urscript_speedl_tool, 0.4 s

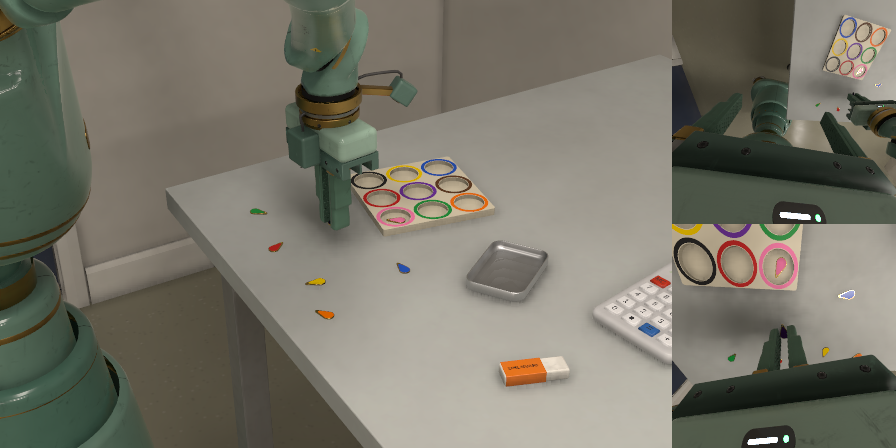R -20 619 1043, 1 100 1, 56 0 -83, 11. L -78 398 1277, 0 100 0, 31 0 -95, 110. Camera 654, -2 52 85, 100 3 0

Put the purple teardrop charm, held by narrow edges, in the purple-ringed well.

speedl(in_tool([0.165, -0.020, -0.036, 0.04, 0.33, -0.20]), a=5) # right
rq_move(235) # right
speedl(in_tool([-0.001, 0.000, 0.000, 0.00, 0.00, 0.00]), a=5) # left
rq_move(0) # left
